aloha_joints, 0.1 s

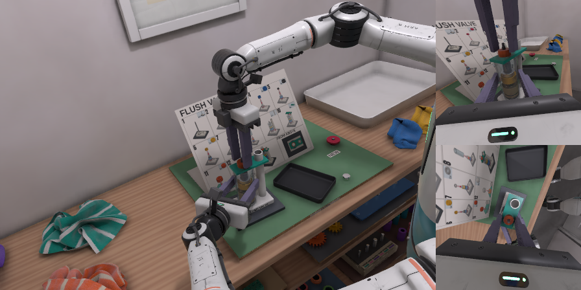R joints 105 7 -104 66 -72 85 168, 532 -20 195, 0 0 -100, -93 37 0, 37. L joints 62 37 -89 76 -12 38 -108, 532 -17 115, 14 -97 -20, -99 -14 0, 56. Torso joints 355. Base. Camera 162 523 682, 53 -65 -55, -83 -54 -15
[1.076, 0.639, -1.551, 1.334, -0.203, 0.667, -1.894, 0.44, 1.824, 0.116, -1.817, 1.143, -1.251, 1.487, 2.930, 0.29, 0.355, 0.000, 0.000, 0.000]

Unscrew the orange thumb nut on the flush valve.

[1.073, 0.636, -1.558, 1.326, -0.209, 0.661, -1.892, 0.40, 1.815, 0.115, -1.824, 1.145, -1.256, 1.476, 2.961, 0.29, 0.355, 0.000, 0.000, 0.000]
